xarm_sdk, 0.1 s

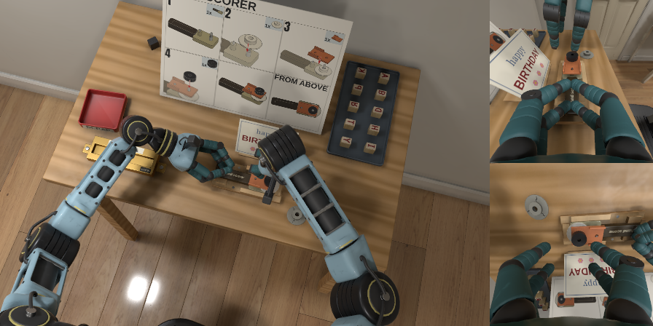R 564 -29 892, 15 1 -99, -4 100 1, 56, tips 19 -37 131, 19 35 131, -19 35 131, -19 -35 131. L 542 93 855, 9 -88 -47, -99 -10 0, 0, tips 19 6 130, 19 -8 130, -19 -7 130, -19 6 130. Base. Camera 177 -91 1964, 33 12 -94, 35 -94 0
right.set_servo_cartesian([563.6, -29.3, 892.0, 179.7, 8.8, -177.7])
right.set_gripper_position(429)
right.move_thumb(18.6, -37.1, 131.0)
right.move_index(18.6, 35.4, 131.2)
right.move_middle(-18.6, 35.1, 131.4)
right.move_ring(-18.6, -35.3, 131.0)
left.set_servo_cartesian([541.7, 93.1, 854.9, -179.5, -62.1, -84.7])
left.set_gripper_position(0)
left.move_thumb(18.6, 5.7, 130.0)
left.move_index(18.6, -7.7, 130.5)
left.move_middle(-18.6, -6.9, 130.1)
left.move_ring(-18.6, 6.2, 129.8)
base.move(0.0, 0.0, 0.0)

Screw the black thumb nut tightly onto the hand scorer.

right.set_servo_cartesian([558.0, -33.5, 898.6, 179.6, 10.9, -156.4])
right.set_gripper_position(533)
right.move_thumb(18.6, -43.2, 130.7)
right.move_index(18.6, 43.2, 130.8)
right.move_middle(-18.6, 42.9, 131.1)
right.move_ring(-18.6, -42.8, 130.6)
left.set_servo_cartesian([541.2, 93.5, 851.3, -180.0, -61.8, -84.3])
left.set_gripper_position(4)
left.move_thumb(18.6, 4.2, 129.3)
left.move_index(18.6, -4.3, 129.1)
left.move_middle(-18.6, -3.8, 129.1)
left.move_ring(-18.6, 3.8, 129.3)
base.move(0.0, -0.1, 0.0)
